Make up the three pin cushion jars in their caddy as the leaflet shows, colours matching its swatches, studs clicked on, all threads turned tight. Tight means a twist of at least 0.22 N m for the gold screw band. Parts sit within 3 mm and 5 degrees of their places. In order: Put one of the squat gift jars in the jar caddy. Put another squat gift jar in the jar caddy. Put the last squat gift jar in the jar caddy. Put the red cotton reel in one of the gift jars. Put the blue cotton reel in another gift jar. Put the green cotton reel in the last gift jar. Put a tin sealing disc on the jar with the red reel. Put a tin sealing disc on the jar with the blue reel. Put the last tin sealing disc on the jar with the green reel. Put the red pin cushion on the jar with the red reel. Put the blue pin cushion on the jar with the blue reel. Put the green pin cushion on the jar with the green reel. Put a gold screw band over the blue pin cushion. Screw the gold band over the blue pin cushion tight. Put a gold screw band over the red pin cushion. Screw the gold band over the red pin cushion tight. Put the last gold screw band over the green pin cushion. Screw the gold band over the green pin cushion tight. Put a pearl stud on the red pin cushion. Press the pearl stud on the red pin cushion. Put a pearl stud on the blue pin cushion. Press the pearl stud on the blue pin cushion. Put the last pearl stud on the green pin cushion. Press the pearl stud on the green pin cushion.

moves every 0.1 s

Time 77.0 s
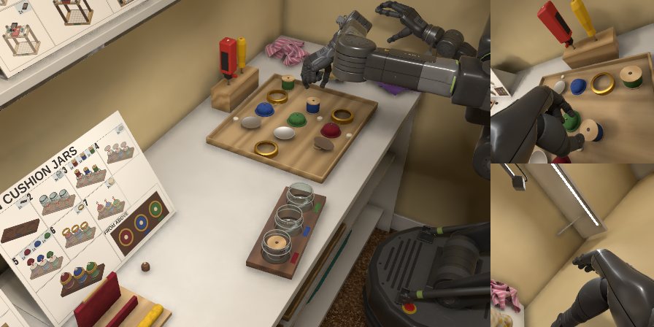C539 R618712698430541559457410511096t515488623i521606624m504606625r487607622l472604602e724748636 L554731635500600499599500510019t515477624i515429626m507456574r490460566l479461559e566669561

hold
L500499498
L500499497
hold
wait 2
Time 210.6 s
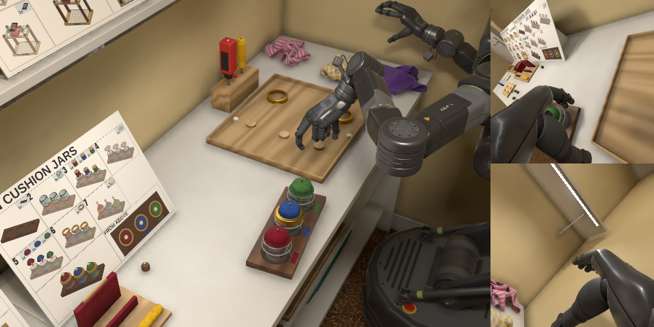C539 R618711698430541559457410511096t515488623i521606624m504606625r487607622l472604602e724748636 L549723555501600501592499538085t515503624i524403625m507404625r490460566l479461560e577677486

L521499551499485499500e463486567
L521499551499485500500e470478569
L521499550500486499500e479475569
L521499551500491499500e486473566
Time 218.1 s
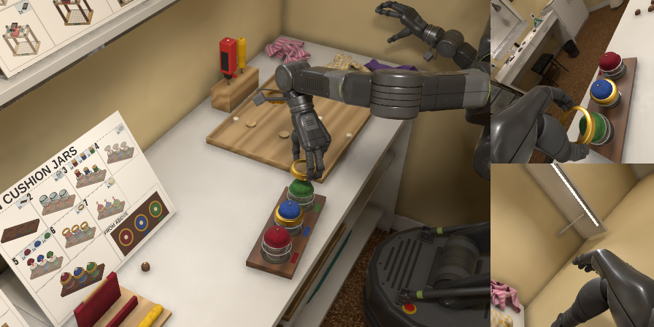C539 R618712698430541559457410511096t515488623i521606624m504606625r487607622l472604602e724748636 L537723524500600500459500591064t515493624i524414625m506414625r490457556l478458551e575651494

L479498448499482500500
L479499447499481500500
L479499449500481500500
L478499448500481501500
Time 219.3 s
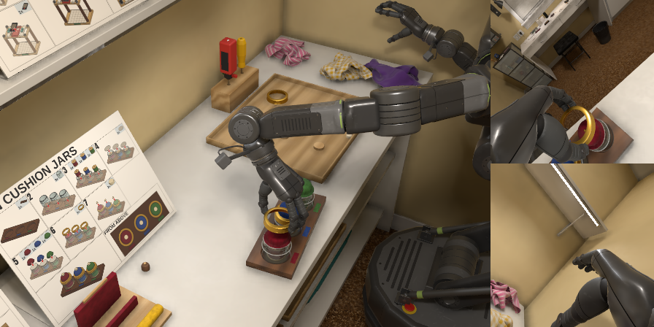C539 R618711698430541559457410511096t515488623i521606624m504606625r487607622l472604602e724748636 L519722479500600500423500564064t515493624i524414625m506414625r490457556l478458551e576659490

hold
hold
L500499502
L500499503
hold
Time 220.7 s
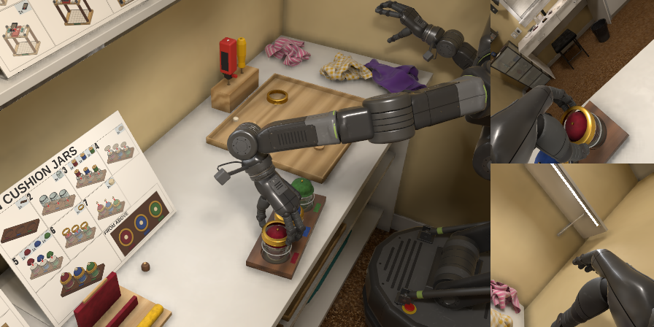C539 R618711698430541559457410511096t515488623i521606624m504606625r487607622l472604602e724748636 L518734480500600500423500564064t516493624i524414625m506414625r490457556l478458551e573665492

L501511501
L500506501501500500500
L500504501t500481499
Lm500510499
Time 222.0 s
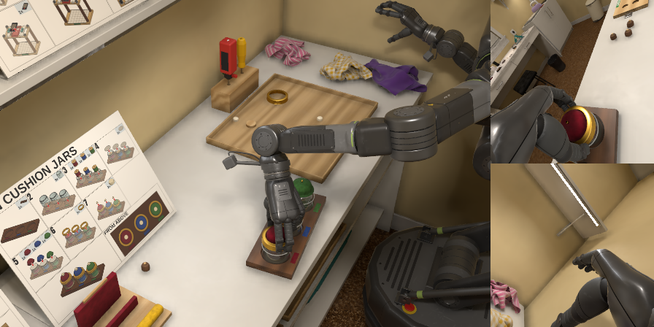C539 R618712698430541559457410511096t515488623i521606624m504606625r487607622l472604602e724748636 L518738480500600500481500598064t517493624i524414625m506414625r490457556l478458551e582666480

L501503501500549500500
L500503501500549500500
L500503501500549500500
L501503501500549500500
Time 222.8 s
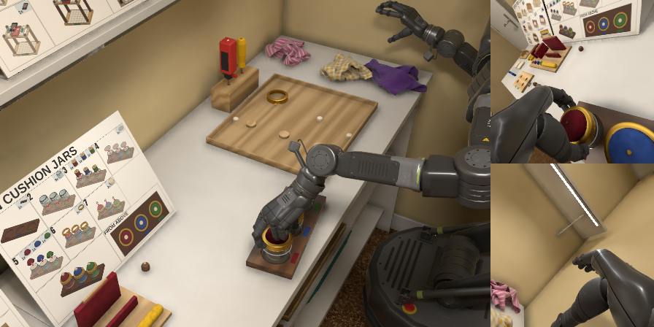C539 R618711698430541559457410511096t515488623i521606624m504606625r487607622l472604602e724748636 L518738480500600500590500544064t516493624i524414625m506414625r490457556l478458551e611676458

L501503501500544500500t500501500i500499500m500499500e518500492
L501502500500531500500t500501500i500499500m500499500
L500500500t500502500i500498500m500499500
L500499501500491500500t500502500i500498500m500498500
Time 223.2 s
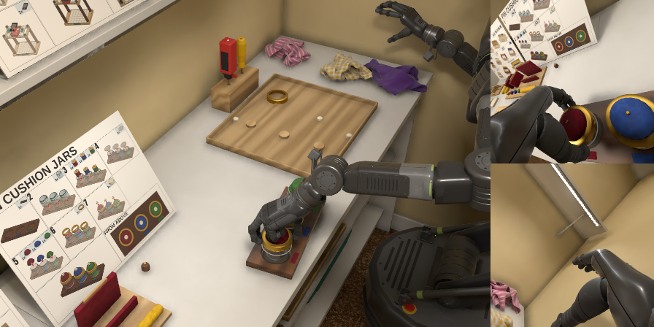C539 R618711698430541559457410511096t515488623i521606624m504606625r487607622l472604602e724747636 L518739480501600500600499503069t516496624i524412625m506412625r490457556l478458551e616676457

L501497502500472500500t500505500i500495500m500495500r500501501l500501501
L500497502500460501500t500504500r500501502l500500503
L499497502499454501500r500502506l500501503
L498498501499452500500t499500500r500501504l501502506
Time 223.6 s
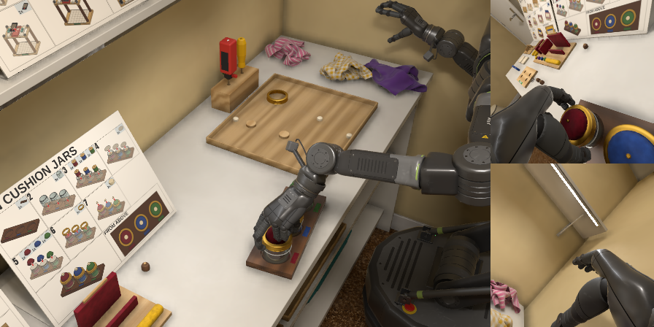C539 R618711698430541559457410511096t515488623i521606624m504606625r487607622l472604602e724747636 L519738480500600500582500558077t516500624i524407625m506407625r490459560l478459554e611674459

L498498501500451500500r500501506
L499499501500452499500r500501505l500500503
L500499501499452499500r500501503l500500502
L500499502499452499500r500500502
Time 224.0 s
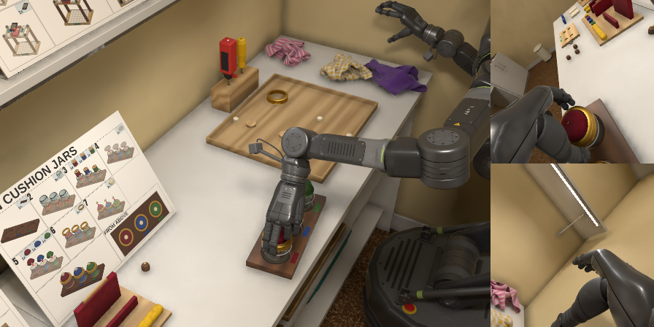C539 R618711698430541559457410511096t515488623i521606624m504606625r487607622l472604602e724747635 L518738479499600500526500597077t515499624i524407625m506407625r490460565l479461559e596671467

L500499502500451499500
L500499502500451499500
L500499502500452499500
L500499501500452499500t500494500i500505500m500505500
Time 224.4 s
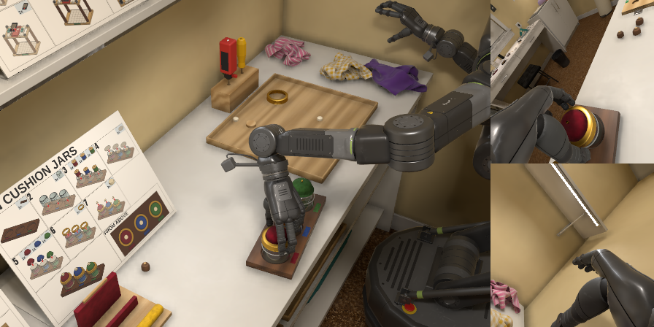C539 R618711698430541559457410511096t515488623i521606624m504606625r487607622l472604602e724747635 L519738480500600501458499591077t515499624i524407625m506407625r490460566l479461559e582671480

L500499501500452499500
L500499502499460499500t500495500i500505500m500505500
L500499502499479500500t500500501i500505500m500505500
Lt501494500i500503500m500502500
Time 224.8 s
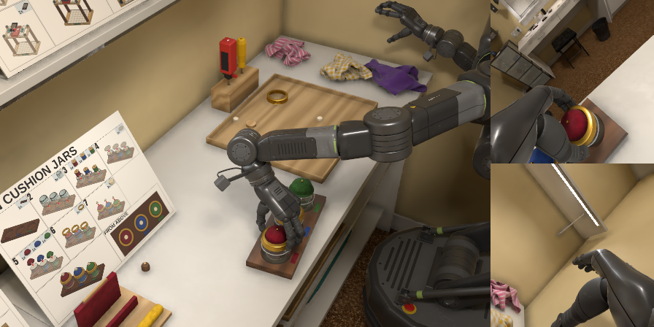C539 R618712698430541559457411511096t515488623i521606624m504606625r487607622l472604602e724747635 L518738480500600500422500563067t515496625i524413625m506413625r490460566l479461559e574674490

Lt501485499i499505500m500505499r500500497l500500498
Lt502476498i499508500m500508499l501500497
Lt501479498i499510500r500500497
Lt501478498i499512500m500511499r500500497l501499498
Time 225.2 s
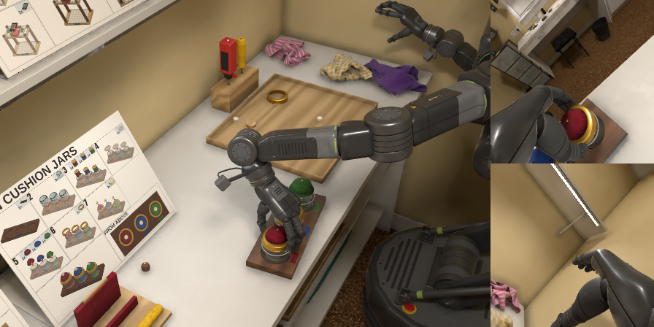C539 R618711698430541559457410511096t515488623i521606624m504606625r487607622l472604602e724747635 L518738480500600500423500563064t515492624i524413625m506413625r491460563l479461557e574674490

L500500500t501479498l500500498
L500502499500503500500r499500497l500500498
L500502500500518500500e506493489
L500502500500536500500r500500497l500499498
L500503499500546500500
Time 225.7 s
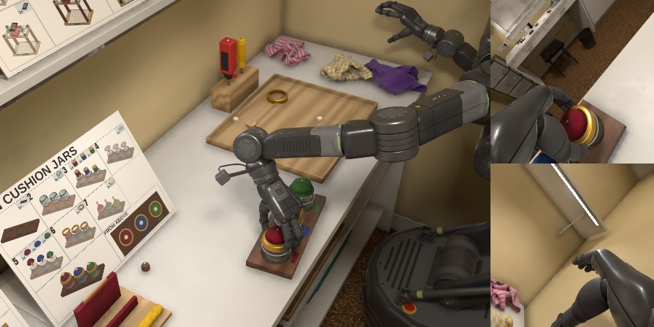C539 R618712698430541559457410511096t515488623i521606624m504606625r487607622l472604602e724748636 L518738480500600500441500580064t515492624i524413625m506414625r490460559l479460554e577671486

L500503499500548500500
L500503500500549500500t501479498r500499498l500499498
L499503500500549500500
L499503500500549500500
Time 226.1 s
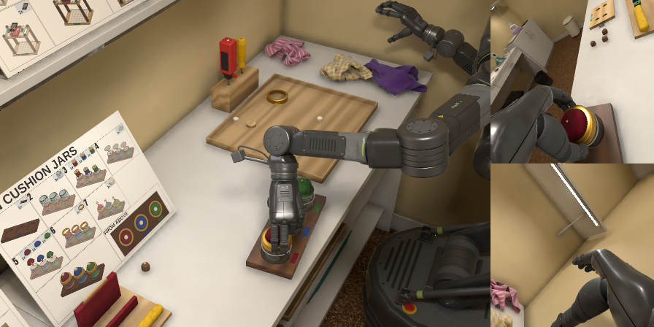C539 R618711698430541559457410511096t515488623i521606624m504606625r487607622l472604602e724748636 L518738479500600500505500600064t514492624i523413625m506414625r490459557l478459551e589671473

L500502501500549500500i500510500m500509499r499498499
L500502501500549500500
L499503501500549500500
L500503501500549500500t502480499
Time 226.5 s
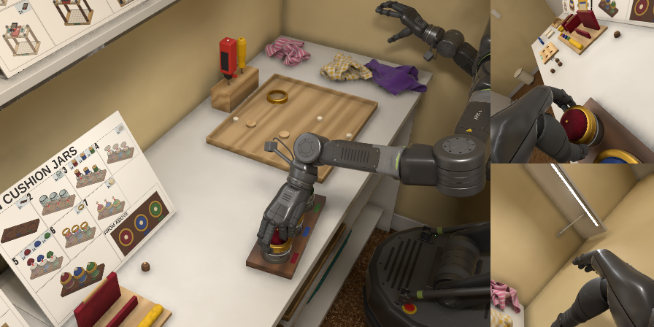C539 R618711698430541559457410511096t515488623i521606624m504606625r487607622l472604602e724748636 L518738479500600500568500573064t514493624i524414626m506414625r490457556l478459551e604673462

L500502501500549500500t502484499i499508500m500507499
L500503501500546500500t500494500i500503500m500503500e527506489
L500503502501543499500t500501500i500499500m500499500
L500502502500532500500m500499500
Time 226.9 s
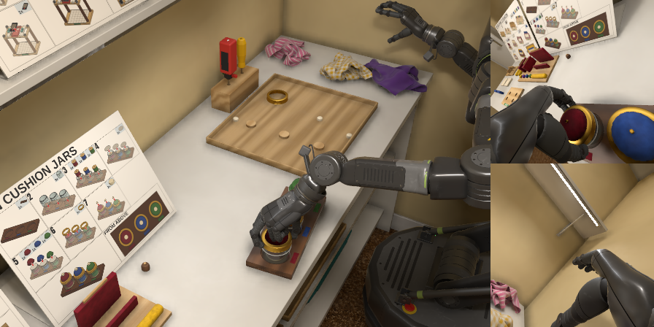C539 R618712698430541559457410511096t515488623i521606624m504606625r487607622l472604602e724748636 L518739480501600500599499517066t514494624i524412625m505413625r490457556l478459551e614675457

L500499501500517501500t500502500i500499500m500499500
L501498501500497500500t500502500i500498500m500498500
L501497501500477500500t500505500i500495500m500495500r500501501l500500501
L500497501500464500500r500502504l500500503
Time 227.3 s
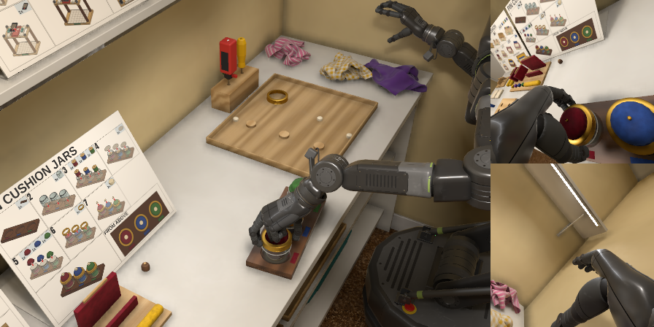C539 R618711698430541559457410511096t515488623i521606624m504606625r487607622l472604602e724748636 L519739479501600500599499511070t515496624i524410625m506411625r490457556l478459551e615675457

L498497501500457501500m501497500l500501503
L498498501500453500500t500501500i499500500r500501507l501502505
L499498502499452500500i500501500l501501503
L499499502499451499500r500500504l500500503
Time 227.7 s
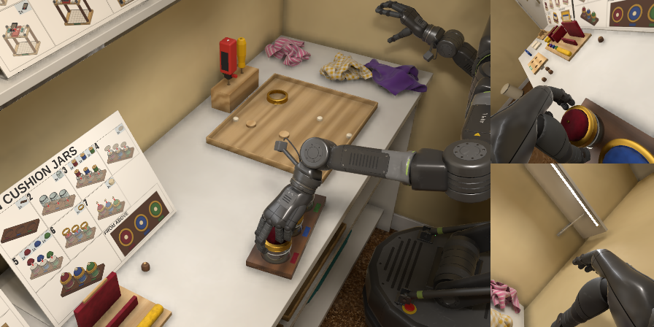C539 R618711698430541559457410511096t515488623i521606624m504606625r487607622l472604602e724748636 L518738479500600501569500573078t514500624i523407625m506407625r490460563l478460556e605673462

L499499501499451499500r500500502l500500502e461494524
L500499501500451499500r500500502
L500498501499451500500
L501500502499451499500l501500501e465495532
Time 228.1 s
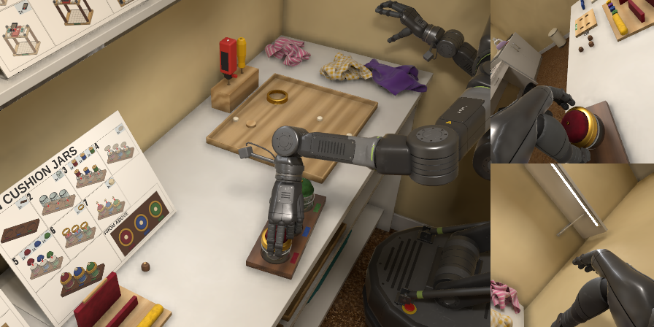C539 R618711698430541559457410511096t515488623i521606624m504606625r487607622l472604602e724748636 L518738479499600501505500600078t514500624i524408625m506407625r490460566l478460558e590672472

L500499502500452499500
L499498501500452499500t501496500i500503500m500503500
L500500501500452499500t501494500i500505500m500505500l500501501
L500499502500456500500m500505500
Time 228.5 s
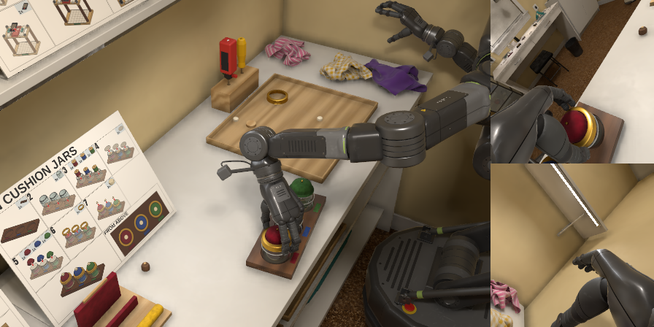C539 R618712698430541559457410511096t515488623i521606624m504606625r487607622l472604602e724747636 L518738479500600500440500580072t515497624i524411625m506410625r490460566l479461559e578672485

L501499502500473500500t500500501i500505500m500505500
Lt500498500i499500500m500501500
Lt500490500i499503500m500503500r500500498l500499499
Lt501481499i499507500m500507499r500500497l501500497
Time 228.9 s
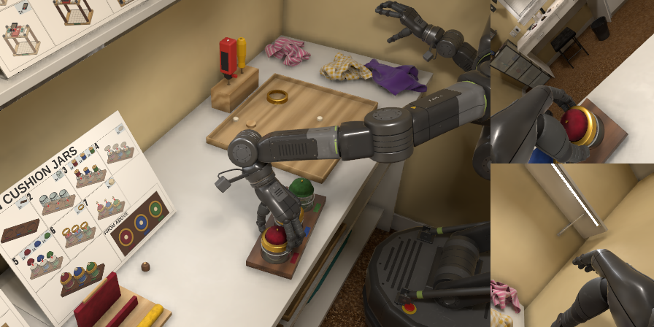C539 R618711698430541559457410511096t515488623i521606624m504606625r487607622l472604602e724747636 L519738480500600500423500564067t515495625i523413625m506413625r490460566l478461560e575674490

Lt501478499i500510500m500510499r500500497l501500497
Lt501480499r500500497l501499497
L500498500t500479498i499511499m500511498r500500497l501499497
L500498499r500500497
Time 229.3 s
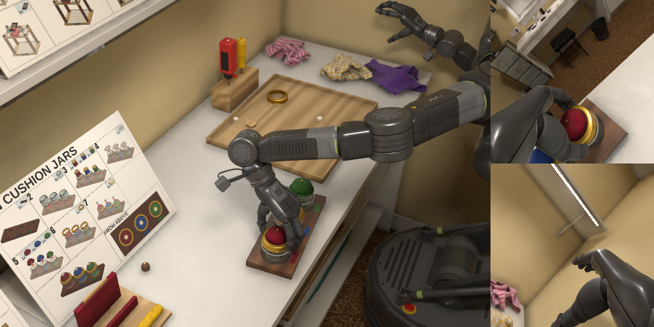C539 R618712698430541559457410511096t515488623i521606624m504606625r487607622l472604602e724747636 L518738480500600500423500564064t515493625i524414625m507414625r490460562l479460556e575674490

Lr500500497l500500498
Lt501478498r500499497l500500498
hold
Lr500499498l500499498
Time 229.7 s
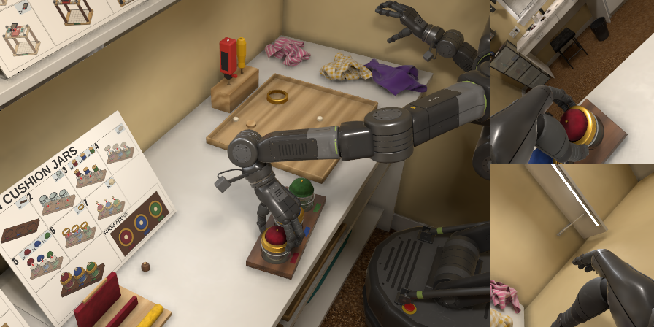C539 R618711698430541559457410511096t515488623i521606624m504606625r487607622l472604602e724747636 L518738479500600500423499564064t515493625i523414625m507414625r490459558l479460553e575674490

L501499501
L501501501
L500502501500513500500t502478498r500499499l500499499
L500502500499535500500
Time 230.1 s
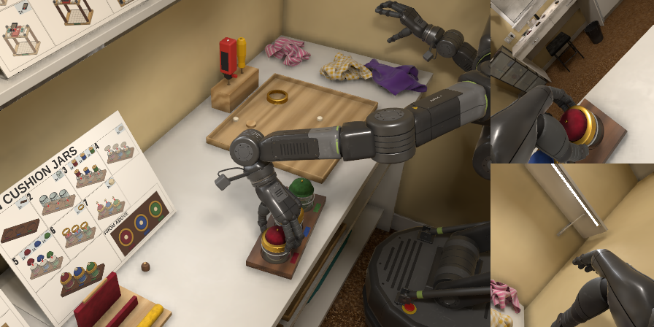C539 R618712698430541559457410511096t515488623i521606624m504606625r487607622l472604602e724747636 L518739479500600500432500573064t515493625i523414625m506414625r490458557l478459551e575673489

L500502500500551500500
L500502500500556500500i500510500r499499499
L500502500500557500500
L500502501500557500500
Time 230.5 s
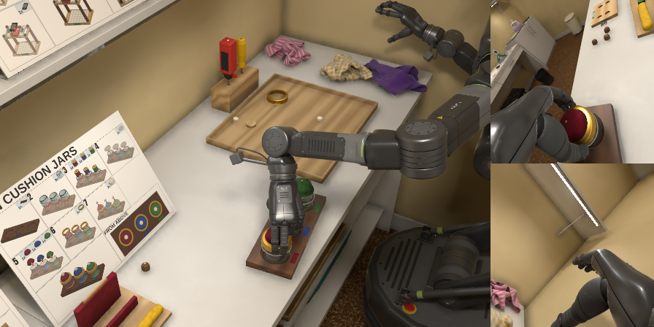C539 R618712698430541559457410511096t515488623i521606624m504606625r487607622l472604602e724747636 L518739479500600500494500600064t515494624i524415625m507414625r490457556l478458551e587671474

L500502501500557500500
L500502501500557500500
L500502501500557500500
L500502502500557500500t500480498i499509500m499509499
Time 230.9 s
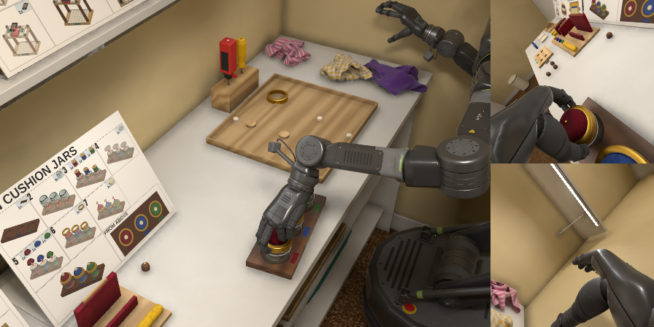C539 R618711698430541559457410511096t515488623i521606624m504606625r487607622l472604602e724747636 L518739479501600500575499566064t516493625i524414625m507414625r490457556l478458551e604673462

L501502502500553501500t500490500i500504500m500504500e536505483
L501502502500547501500t500501500i500501500m501500500
L501502502500542500500i500499500m501500500
L500501501500528500500t500502500i500499500m500499500
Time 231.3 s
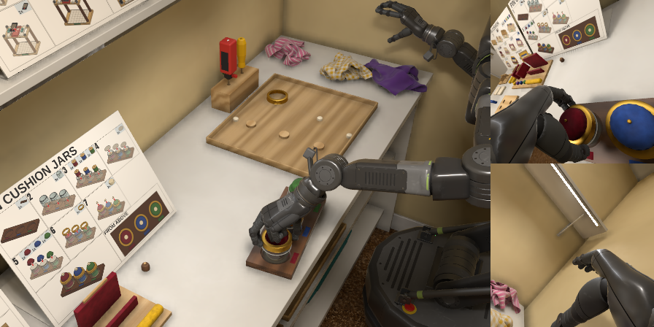C539 R618711698430541559457410511096t515488623i521606624m504606625r487607622l472604602e724748636 L518740479501600500600499509068t516495624i524412625m507412625r490457556l478458551e615674457

L500499501t500502500i500499500m500499500
L500498502500490500500t500504500i500498500m500497500
L500497502500471500500i500495500m500495500r500502503l500501501
L499497502500460500500t499503500r500502506l501502505
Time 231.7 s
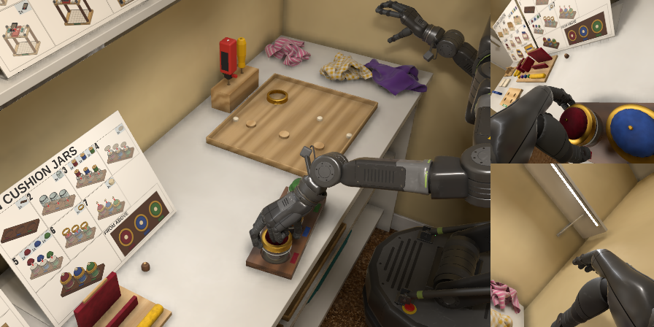C539 R618711698430541559457410511096t515488623i521606624m504606625r487607622l472604602e724748636 L519739479501600500595499530076t516499624i524408625m507408625r490459558l478459552e614674457

L499497501500452500500t499501500i500498500r500501504l500501504
L499498501500447500500r500500503l501502504
L499498501499444500500r500500502l501502503
L499498501499443500500l501501503e455496527
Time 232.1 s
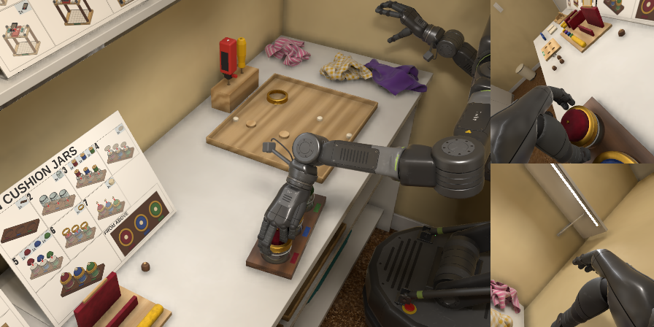C539 R618711698430541559457410511096t515488623i521606624m504606625r487607622l472604602e724748636 L519739479500600501549499587077t515499624i524407625m507407625r490459562l479462557e602673463

L499499502499443499500r500500502
L499498502499443499500r500500502
L500500502499443499500r500500502l500500501e461498537
L500499501500444499500t500497500i500504500m499504500r500500502l500500501
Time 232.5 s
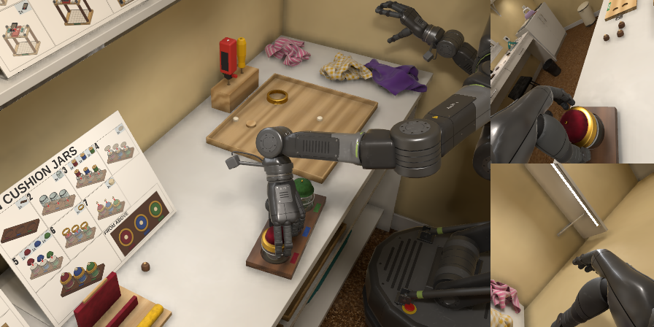C539 R618712698430541559457410511096t515488623i521606624m504606625r487607622l472604602e724747636 L519739479500600500480500598077t515499624i524407625m507407625r490459564l479461559e585672477

L499498501500444499500t500495500i500506500m499506500
L501499502500449499500i500506500
L501499502499469500500t500501500i500506500m500505500
L501499501500489500500t500498500i500501500m500501500
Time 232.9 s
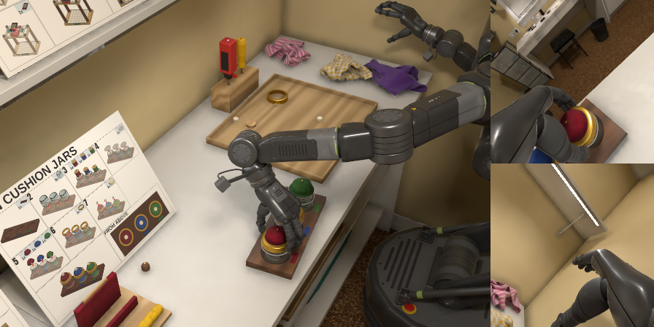C539 R618712698430541559457411511096t515488623i521606624m504606625r487607622l472604602e724748636 L518739479500600500423500564068t515497624i524414625m506414625r490459566l478461559e575674489

Lt501489500i499504500m500504500r500500498l501499499
Lt501480499i499507500m500507499r500500497l501500497
Lt501479499i499510500m500509499l501500497
Lt501476498i499512499m500511498r500500497l501500497
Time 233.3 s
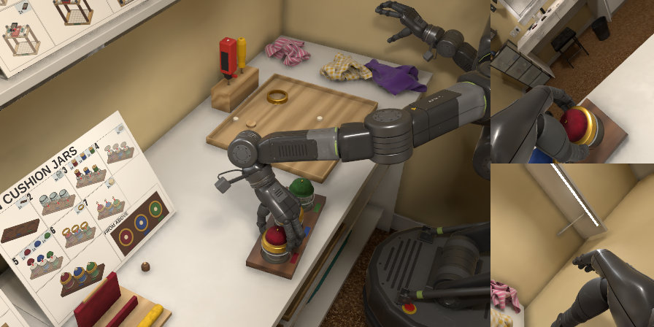C539 R618711698430541559457410511096t515488623i521606624m504606625r487607622l472604602e724748636 L518739479500600500423500564064t515494624i524415625m506414625r490459563l479461557e575674490

L500502501500502500500t502464494i499519498m500517497r500500497
L500504501500507500500t502461493i499520498m500518496l500500498
L500505501500523500500t502458491i498523497m500521496r500499497l500500498
L500506500500538500500l500499498
